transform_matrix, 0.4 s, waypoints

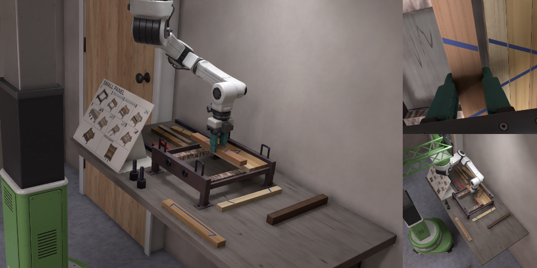R 587 -122 131, 0 1 -100, 100 0 0, 35. Base. Camera -605 -1427 842, 60 72 -35, 78 -62 8
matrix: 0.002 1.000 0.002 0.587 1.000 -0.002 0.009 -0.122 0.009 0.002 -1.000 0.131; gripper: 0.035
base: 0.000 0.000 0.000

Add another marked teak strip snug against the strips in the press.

matrix: 0.002 1.000 0.004 0.588 1.000 -0.002 0.010 -0.121 0.010 0.004 -1.000 0.093; gripper: 0.045
